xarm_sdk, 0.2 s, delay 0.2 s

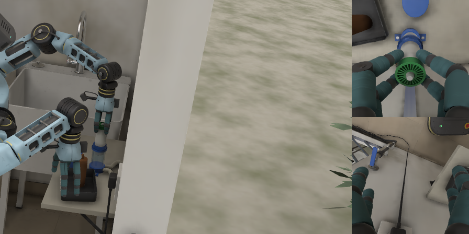R 243 -403 1046, 0 0 -100, 0 100 0, 112, tips 19 -66 131, 19 66 131, -19 66 131, -19 -66 131. L 462 -44 1026, 0 0 -100, 40 92 0, 15, tips 19 15 130, 19 -16 131, -19 -17 130, -19 16 130. Base. Camera -143 -1748 1913, 43 81 -40, 90 -39 17
right.set_servo_cartesian([242.6, -402.8, 1045.8, 179.9, 0.0, 180.0])
right.set_gripper_position(850)
right.move_thumb(18.6, -65.9, 131.1)
right.move_index(18.6, 65.7, 131.2)
right.move_middle(-18.6, 65.7, 131.2)
right.move_ring(-18.6, -65.7, 131.2)
left.set_servo_cartesian([462.0, -43.9, 1026.0, -179.9, 0.3, 156.5])
left.set_gripper_position(117)
left.move_thumb(18.9, 15.1, 130.2)
left.move_index(18.6, -16.5, 130.6)
left.move_middle(-18.6, -17.1, 130.4)
left.move_ring(-18.6, 15.9, 130.4)
base.move(0.0, 0.0, 0.0)

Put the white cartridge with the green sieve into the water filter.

right.set_servo_cartesian([242.7, -402.7, 1045.8, 179.9, -0.1, 180.0])
right.move_thumb(18.6, -65.8, 131.2)
left.set_servo_cartesian([461.3, -43.3, 978.5, -179.9, 0.2, 156.6])
left.set_gripper_position(4)
left.move_thumb(18.2, 4.4, 126.4)
left.move_index(18.6, 2.3, 122.7)
left.move_middle(-18.6, 0.9, 122.4)
left.move_ring(-18.6, -1.5, 122.5)
